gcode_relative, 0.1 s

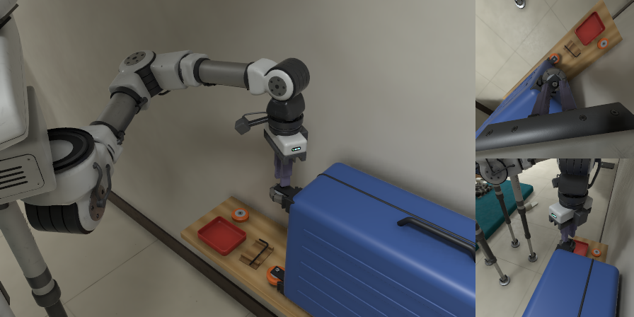R 657 -18 356, 1 0 -100, 14 99 0, 19. Base. Camera 285 -598 878, 34 75 -57, 90 -43 -2

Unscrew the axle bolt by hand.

G91 G1 X-0.1 Y-0.1 Z-1.9
